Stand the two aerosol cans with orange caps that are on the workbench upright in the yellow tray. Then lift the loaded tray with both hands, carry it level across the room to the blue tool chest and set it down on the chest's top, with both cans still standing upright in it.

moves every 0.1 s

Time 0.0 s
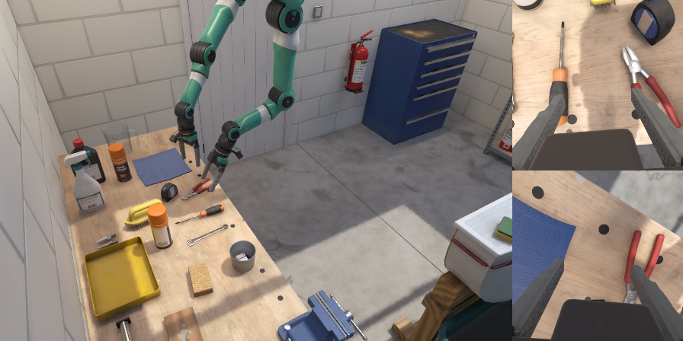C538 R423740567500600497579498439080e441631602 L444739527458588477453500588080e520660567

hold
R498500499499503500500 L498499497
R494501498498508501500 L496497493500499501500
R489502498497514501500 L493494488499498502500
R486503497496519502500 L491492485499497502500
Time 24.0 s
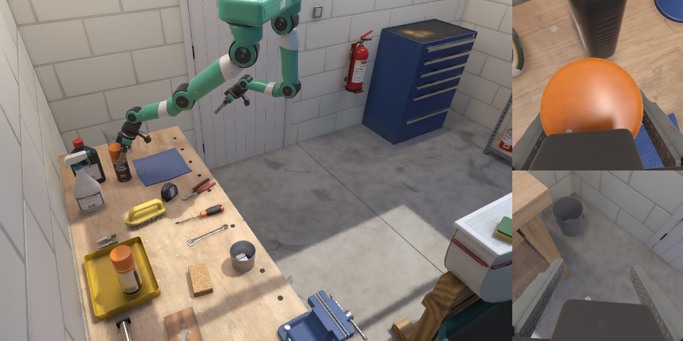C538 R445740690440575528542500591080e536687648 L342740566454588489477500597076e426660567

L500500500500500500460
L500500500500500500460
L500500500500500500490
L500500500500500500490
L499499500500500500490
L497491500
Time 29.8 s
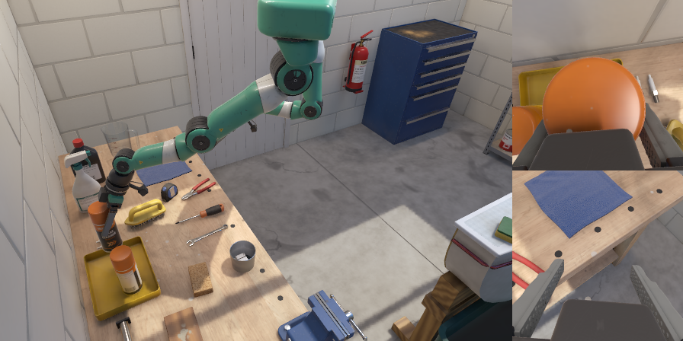C538 R452723588436576514522500598080e550670568 L373714444458588480457500590065e455639465

hold
hold
hold
hold
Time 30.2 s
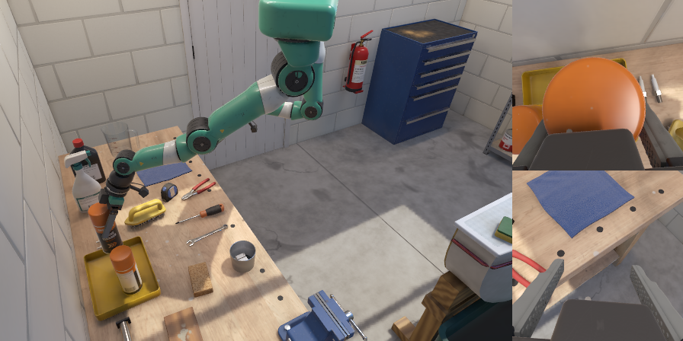C538 R452723588436575514521500598080e550670567 L373714444458588480457500590065e456639464

hold
hold
R500504500e500504500 L500503500e501506500
R500512500e500512500 L500511500e501513500
R500522500e500520500 L500521500e500520500
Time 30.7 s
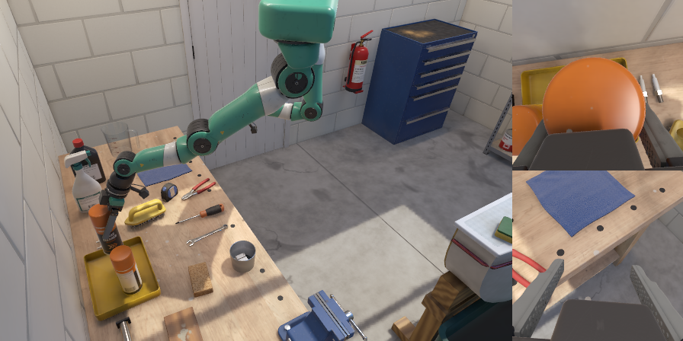C538 R452725588436576514521500598080e550672567 L373716444458588480457500590065e456640464

R500529500e500525500 L500529500e497521500
R499531500e500527500 L499531500e495520500
R499530500e500527500 L499530500e497522500
R500527500e500527500 L499525500e500527500
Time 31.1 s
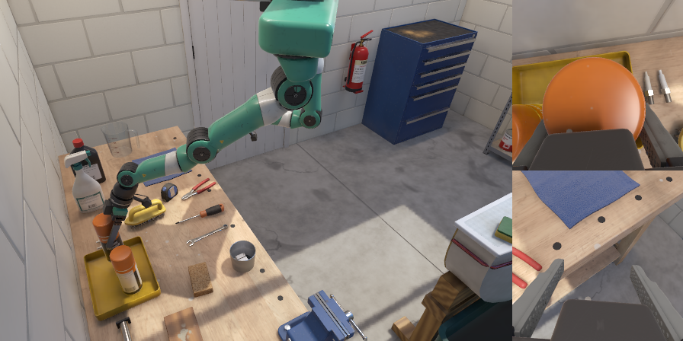C538 R452734588436575514521500598080e550680567 L374725444458588480457500590065e455647463

R500520499e501526500 L499518500e504532501
hold
hold
hold
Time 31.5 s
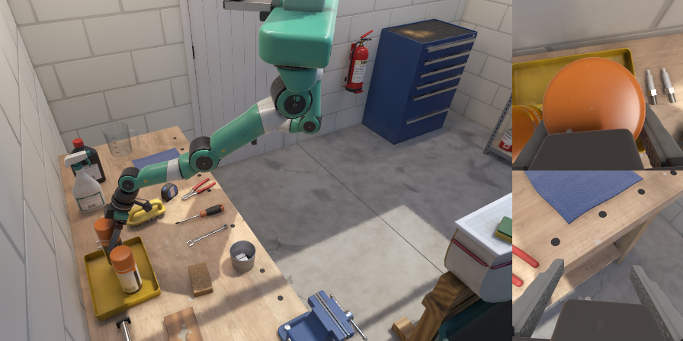C538 R452739588436575514521500598080e550687567 L373730444458588480457500590065e456655464

hold
L504506502
L508512504
L511519505
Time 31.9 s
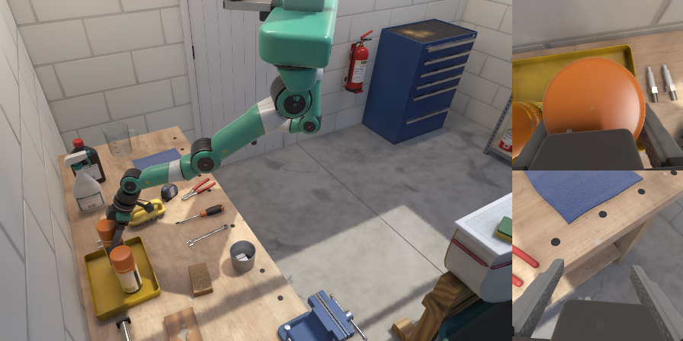C538 R452739588436575514521500598080e550687567 L375732445458588480457500590065e457656464

L512521504
L509519502
L505515501
L502509500
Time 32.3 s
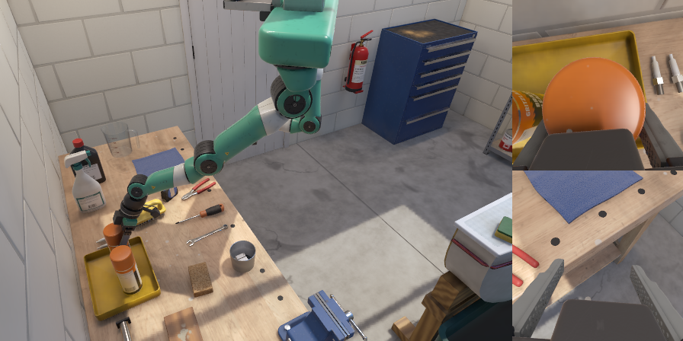C538 R452739588436575514521500598080e550687567 L378738445458588480457500590065e459659464

hold
hold
hold
L500502500500500500512
hold
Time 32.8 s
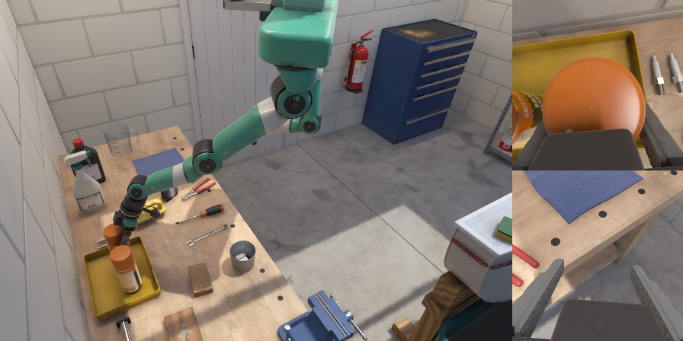C538 R452739588436575514521500598080e550687567 L378739445458588480457500590070e458658464

hold
hold
R499500501 L500499500
R494500501 L498493499498500503500
R488500502 L496485499496500507500
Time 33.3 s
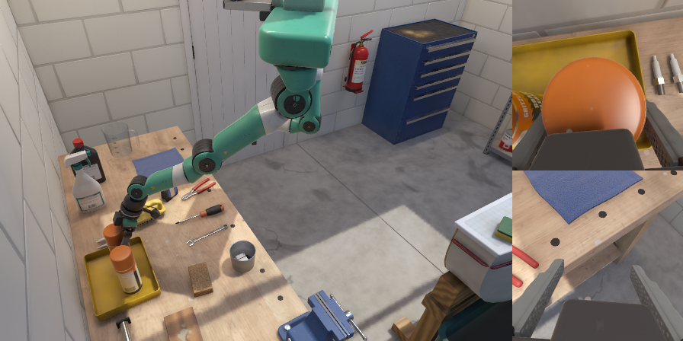C538 R451739588436575514521500598080e550687567 L378739445458588480457500590077e459658464

R480500502 L494474498494501512500
R473499503500500501500 L493465498492501516500
R466499504 L492456497491500519500
R461497504 L492450499490500520500
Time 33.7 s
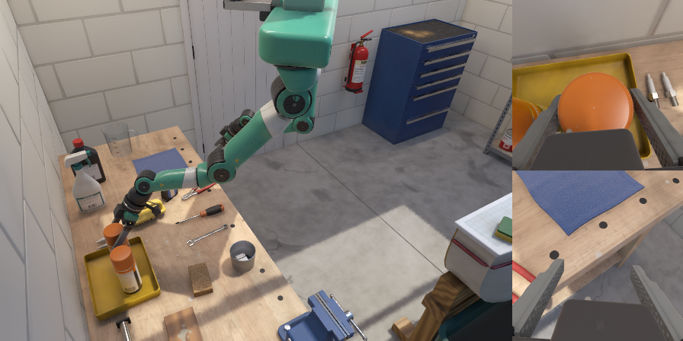C538 R443739589435575514521500598080e542687568 L375729445444578474458500591077e469670467

R456495504500500501500 L489447504491502520500
R452492504 L486447513492504518500
R449489503501500501500 L480455529494508513500
R447486503501500501500 L475463544496512509500
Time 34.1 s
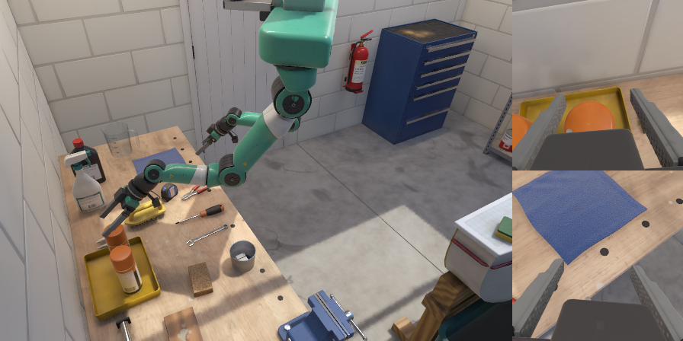C538 R428737591435574514521500598080e528686571 L371712448428563470461500592077e476675470

R447482502 L474473556498515504500
R447479501500500502460 L477479563499516502460
R448476500500500502460 L481486567500516500460
R449475499500500502460 L485490569500517499460
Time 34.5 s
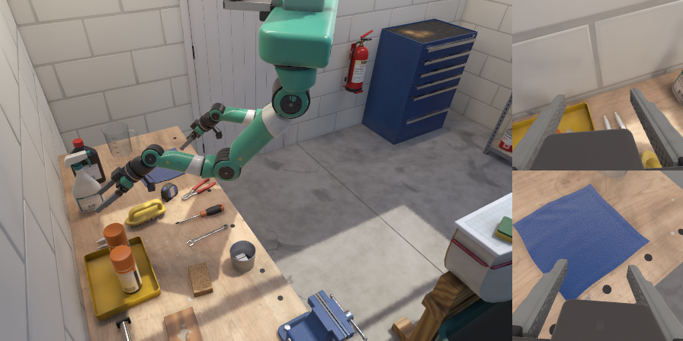C538 R410731591434573515521499598064e511682573 L363704468422560481477501597076e472672475

R451472498500500501460 L489494569500517498500
R453469498500500501500 L492496570500517498462
R454466497500500501500 L497499571500517497500
R456464496 L500501571501517496500
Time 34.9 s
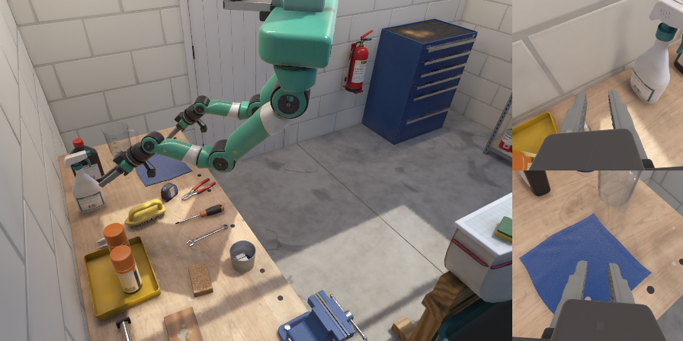C538 R396722591433572515522500598024e496673574 L361702488421561494494501600026e469668481

R458462495500500502500 L504502570501517495500
R461462495 L507503567501517495500
R467465495 L509504560500515496500
R474470495500500501500 L509505550500512496500
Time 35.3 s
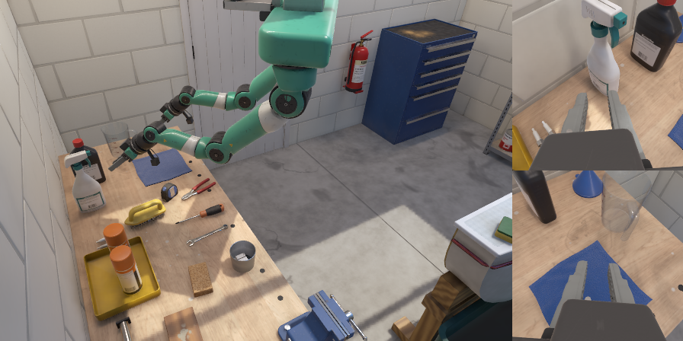C538 R382710590432571515522500598024e483663574 L362703511425565509513501599023e467665488

R484480496 L506503532500508498500
L504501516
hold
L501500501
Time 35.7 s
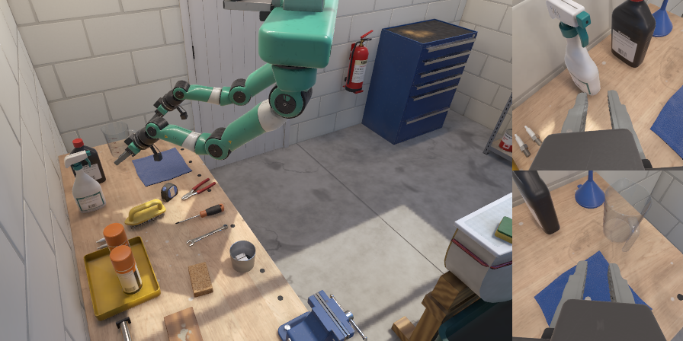C538 R377704588431571515522500598024e480658574 L364704521427567516522500598023e466664491

hold
hold
hold
hold
R500500501 L500500500
L500500501
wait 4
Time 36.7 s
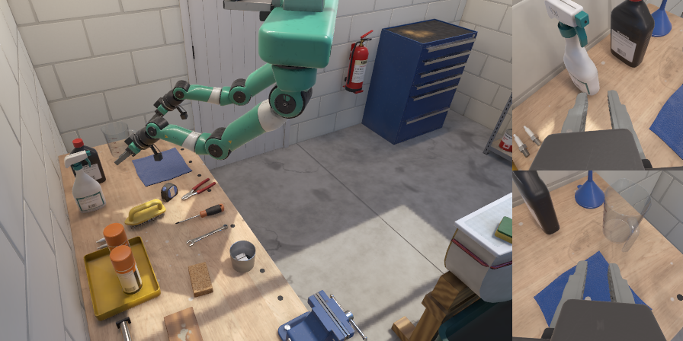C538 R377704589431571515522500598024e480658574 L364704522427567516522500598023e466664491

B500500506
B501501517
B501502531
R499500499 B501504543
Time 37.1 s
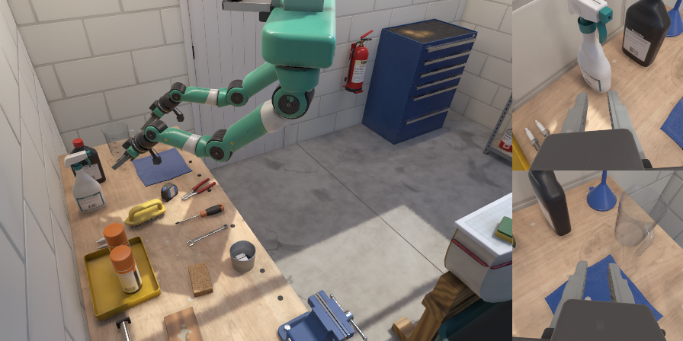C538 R372704579430571511516500599024e477658571 L364704512426567512516500599023e467664488

B501505553
B502505562
B502506570
B502506577
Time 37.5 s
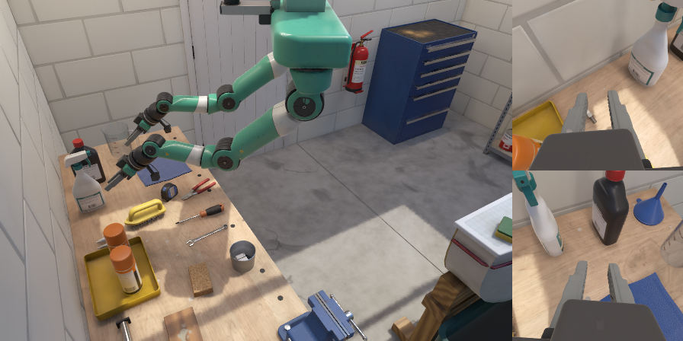C538 R364704552429571500500500600024e468658560 L366704484425567500500500600023e473664476

B501507580
B501507582
B502507581
B502506578
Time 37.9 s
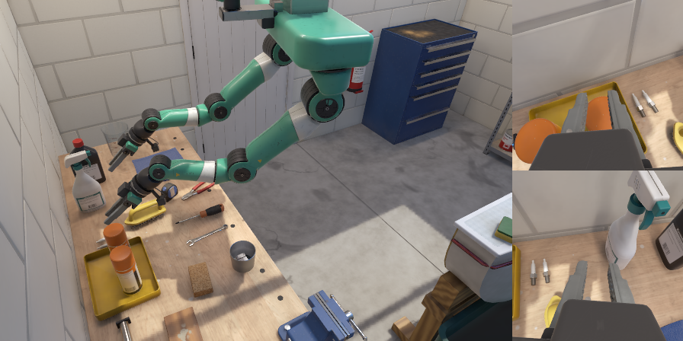C538 R360704510431571484477500597024e459658542 L378704445428567483477500597023e484664461

B502506573
B501506566
B500505557
B500504547
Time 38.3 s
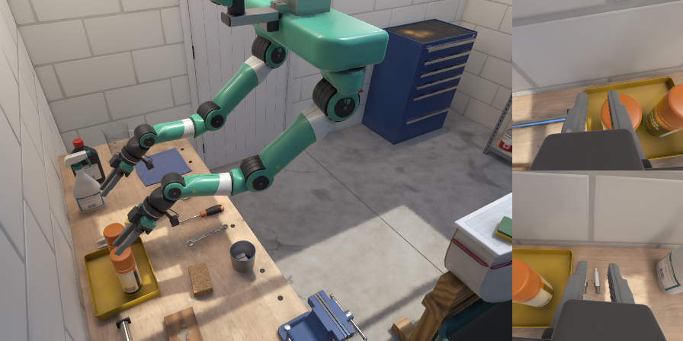C538 R364704476436571471459500591024e455658526 L395704415432567469459500591023e495664451

B500503536
B500502524
hold
hold
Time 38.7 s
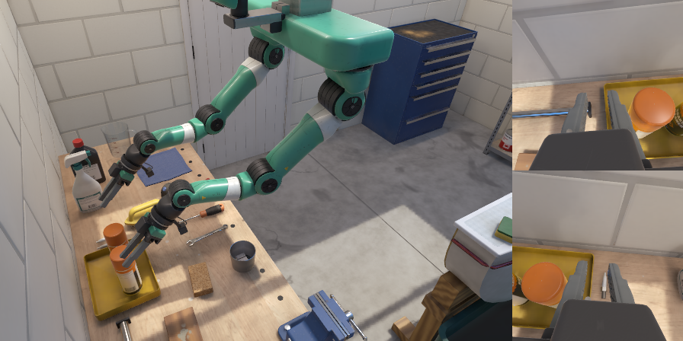C538 R368704463438571466452500588024e455658520 L403704405435567464452500588023e500664448

hold
hold
hold
R500501500 L500501500
R500505500e500505500 L500505500e500505500
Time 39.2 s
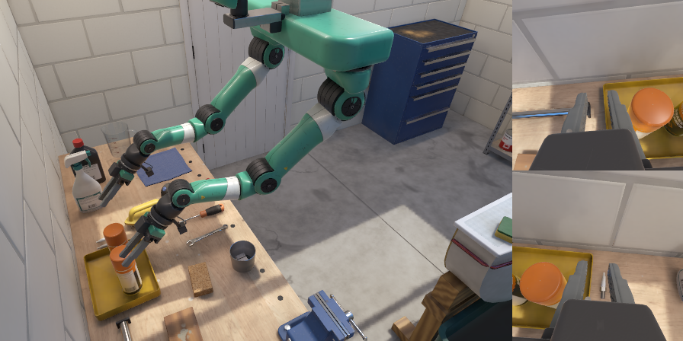C538 R368704463438571466452500588024e455658520 L403704405435567464452500588023e500664449

R500511500e500511500 L500511500e500512500
R500519500e500520500 L500519500e500520500
R500526500e500525500 L500526500e500525500
R500532500e500527500 L500532500e500527500
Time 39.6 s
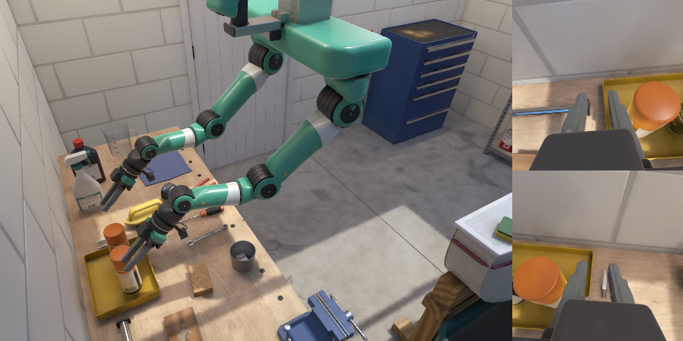C538 R368710463438571466452500588024e455663520 L403711405435567464452500588023e500669449

R500532500e500527500 L500532500e500527500
R500530500e500527500 L500530500e500527500
R500528500e500527500 L500528500e500527500
R500528500e500527500 L500528500e500527500
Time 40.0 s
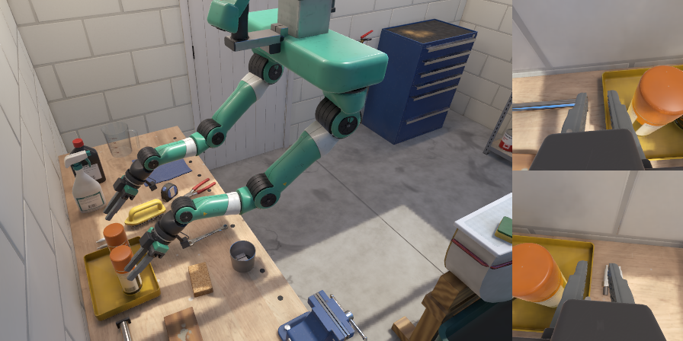C538 R368719463438571466452500588024e455672520 L403720405435567464452500588023e500678449

R500528500e500527500 L500528500e500527500
R500527500e500527500 L500528500e500527500
R500526500e500527500 L500526500e500527500
R500526500e500527500 L500526500e500527500
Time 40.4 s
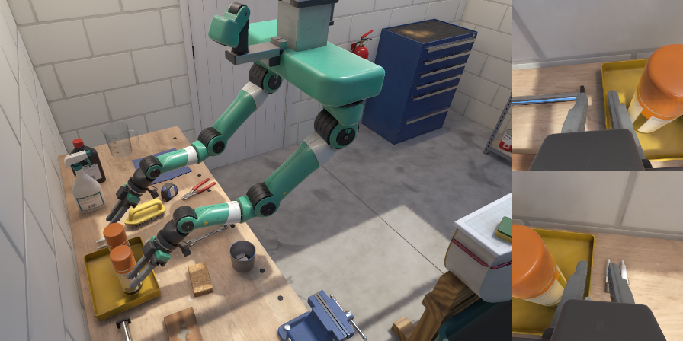C538 R368729463438571466452500588024e455681520 L403729405435567464452500588023e500687449

R500526500e500527500 L500525500e500527500
R500527500e500527500 L500527500e500527500
R500526500e500527500 L500527500e500527500
R500527500e500527500 L500527500e500527500
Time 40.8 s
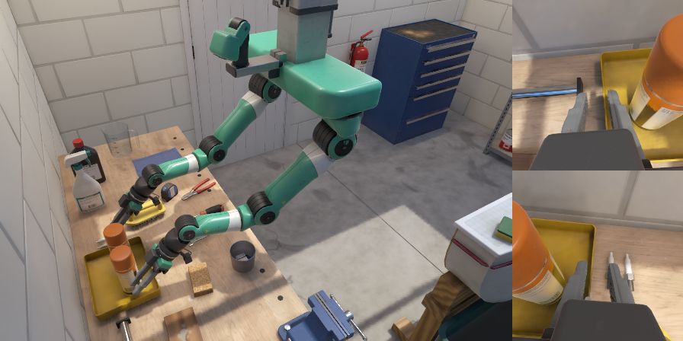C538 R368739463438571466452500588024e455690520 L403739405435567464452500588023e500696449

R500526500e500527500 L500526500e500527500
R500525500e500527500 L500524500e500527500
R500520500e500527500 L500520500e500527500
R500514500e500520500 L500514500e500520500
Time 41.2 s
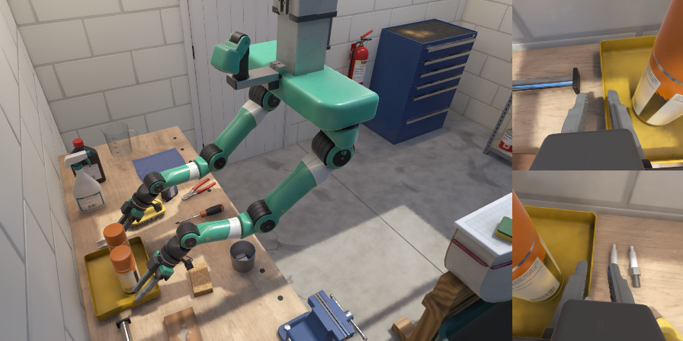C538 R368746463438571466452500588024e455699520 L403746405435567464452500588023e500705449

hold
hold
hold
hold
R503507498502500497500 L498506503502500496500
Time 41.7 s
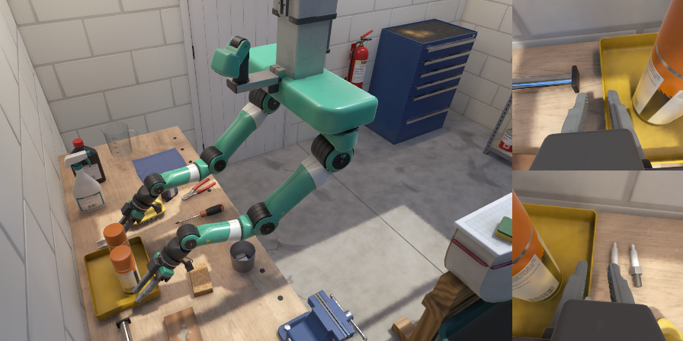C538 R368747463438571466452500588024e455702520 L403748405435567464452500588023e500707449

R506512497503500494500 L496511506504500493500
R509518498505500491500 L496516507506500489500
R510520501506500490500 L500520507507499488500
R510521504506500490500 L505521506508499487500
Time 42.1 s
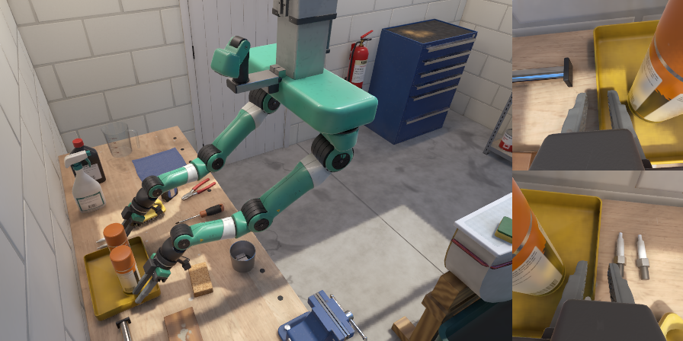C538 R370751463443576469452500588024e453697518 L402751407440573467452500588023e495701447

R510519505505500490500 L507520505507500488500
R508517505504500492500 L507517504506500490500
R506513505504500493500 L506513503505500492500
R504508503 L504508502
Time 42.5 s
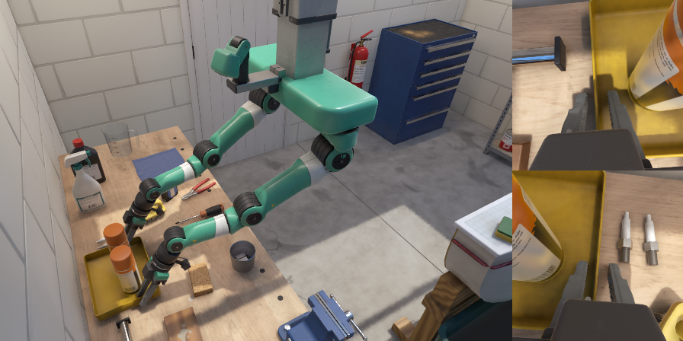C538 R373758464452584474452500588024e450691516 L404758408452583473452500588023e489692445

hold
hold
R501500500500500500476 L501500500500500499476
R500500500 L500500500
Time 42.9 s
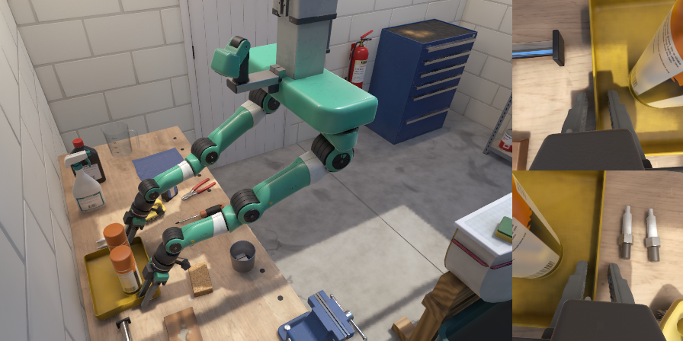C538 R373759465453585475452500588024e449689515 L404759408453585474452500587023e488689445

hold
hold
hold
L500500500500500500500
hold
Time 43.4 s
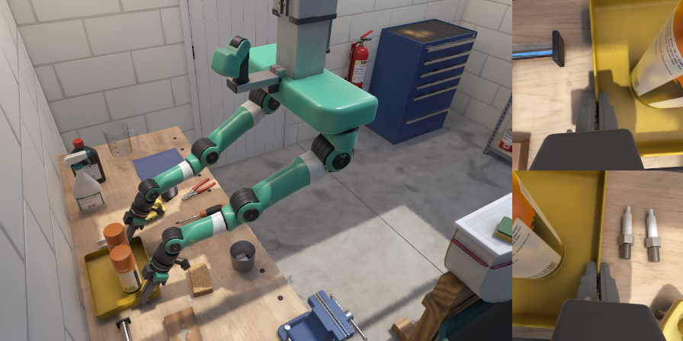C538 R373759465453585475452500588002e449689515 L404759408454585475452500588002e487688444

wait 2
R500499501 L500499500
R500494501e500494501 L500494500e500495501
R500486501e500486500 L500486500e500487501
R499476500e499476500 L499477499e500478500
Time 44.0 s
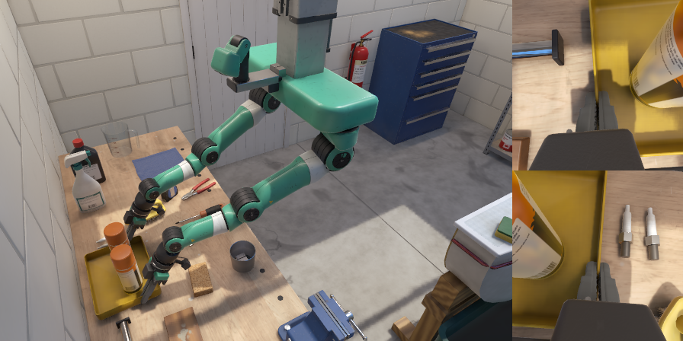C538 R374758465454585475452500588002e449688515 L405758409454585475452500588002e487687444

R498468499e501477501 L498469498e502479501
R499464499e503480503 L499464499e504482502
R500466500e503480502 L500466499e504481502
R499468500e501477502 L499468499e502478501
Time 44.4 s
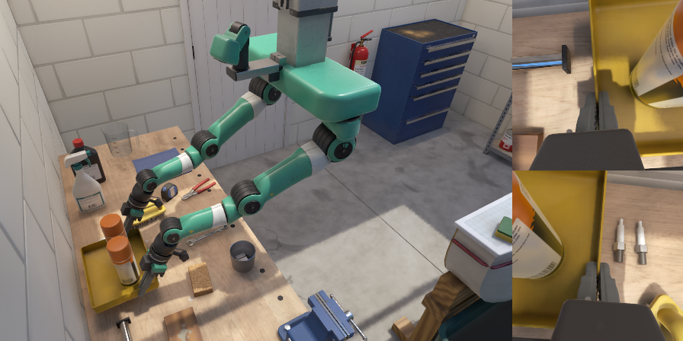C538 R374747465454585475452500588002e450680515 L405747409454585475452500588002e488680445

R499471500e500474501 L499471499e501475501
R499471500e500473501 L499471499e501474501
R499471500e500473501 L499471499e501474501
R499472500e500473500 L499472499e500473501
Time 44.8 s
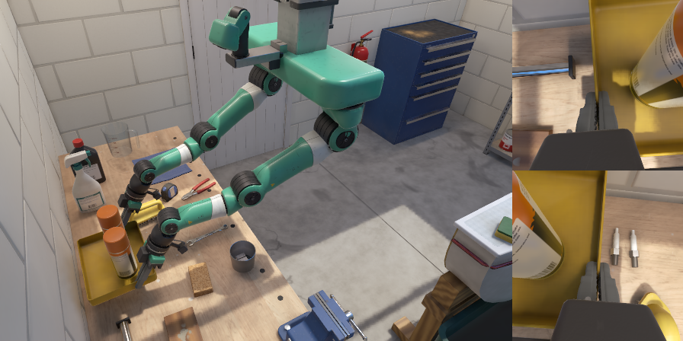C538 R374738465454585475452500588002e450671515 L404738409454585475452500588002e488671445

R499472500e500473500 L499472499e500473500
R499472500e500473500 L499472499e500473501
R499471499e500473500 L499471499e501474501
R499472499e500472500 L499473499e500473500
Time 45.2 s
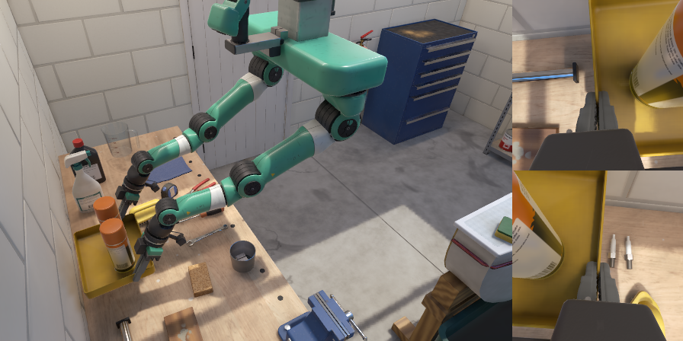C538 R374730465454585475452500588002e450662515 L404730409454585475452500588002e488662445

R499477499e498469499 L499477499e498470500
R499484500e498474499 L499484499e498474500
hold
hold
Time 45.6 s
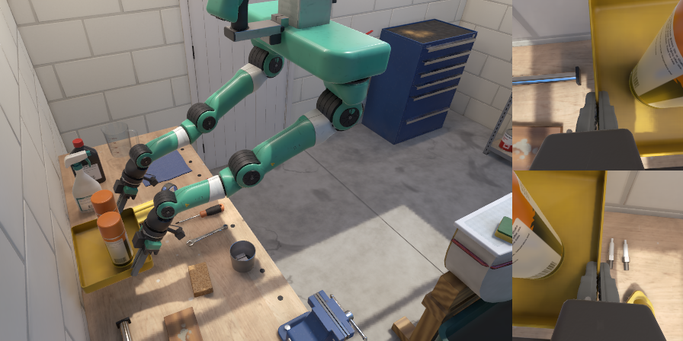C538 R374723465454585475452500588002e449653515 L405723409454585475452500588002e488653444

hold
hold
hold
B498499499
B495497497
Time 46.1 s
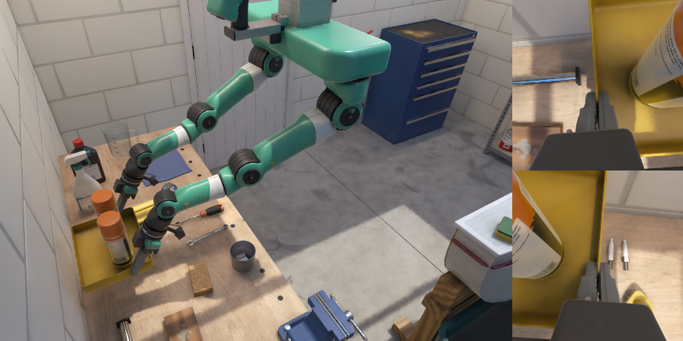C538 R374723465454585475452500588002e449653515 L404723409454585475452500588002e488653445

B492494495
B488491493
B484488491
B480486489
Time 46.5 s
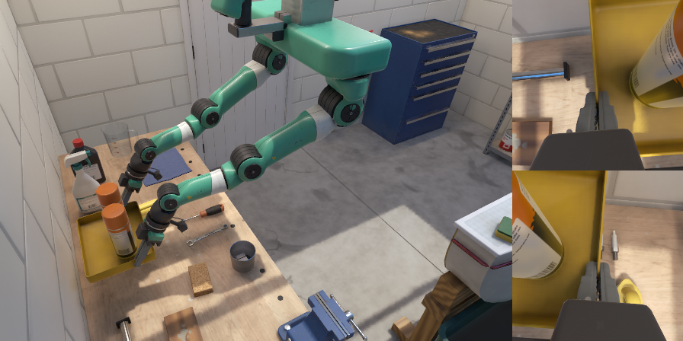C538 R376723475453585476454500589002e452653522 L405723418453585476454500589002e489653451

B477483487
B473481485
B470479482
B466476480
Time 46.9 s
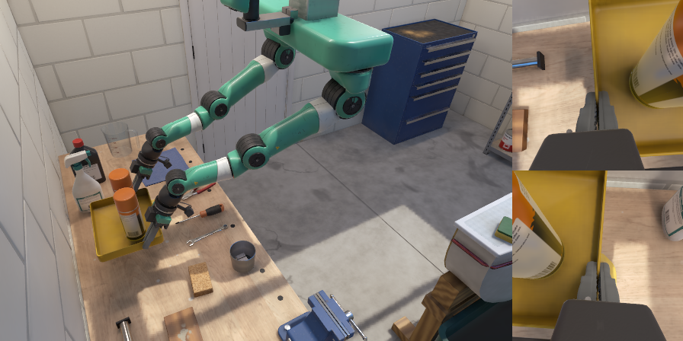C538 R380723491452585478458500591002e458653537 L407723433452585478458500591002e492653464

B463474479
B460472478
B457470476
B454468474
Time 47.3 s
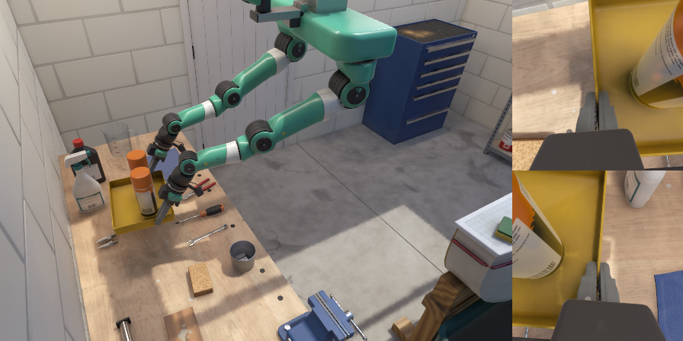C538 R388723518451585481464500593002e469653559 L411722459451585481464500593002e498653484

B451466472
B449465471
B447463470
B444462468
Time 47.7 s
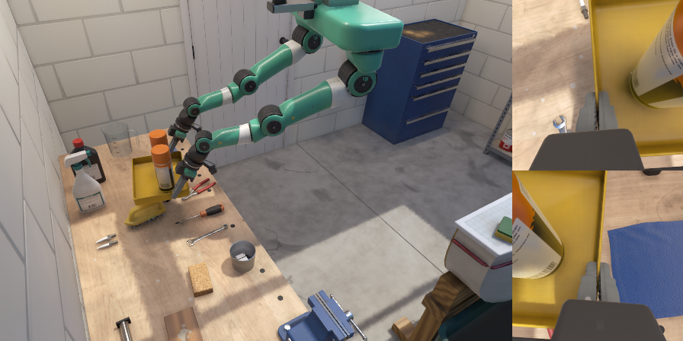C538 R402723557449585486473500596002e485653586 L420722496449585486472500596002e508653509

B442461467
B440459466
B439458466
B438457465
